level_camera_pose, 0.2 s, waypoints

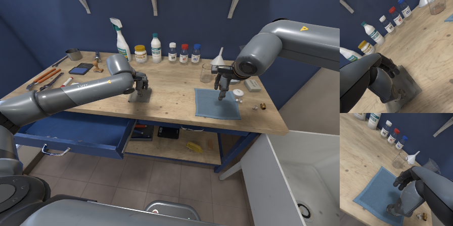R 208 334 407, 1 100 0, 13 0 99, 50, tips 17 13 124, 26 79 125, 6 80 125, -16 80 121. L -144 418 518, 0 100 3, -19 3 -98, 42, tips 17 -18 124, 26 -76 124, 6 -76 125, -15 -76 121. Camera 627, 0 76 65, 100 0 0
R552583352501600500513500599050t500500500i500500500m500500500r500500500 L464605379500600503481503402042t500500500i500500500m500500500r500500500

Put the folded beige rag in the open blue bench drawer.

L464605379500600503496503400038t500496500i500502500m500502500r500502500
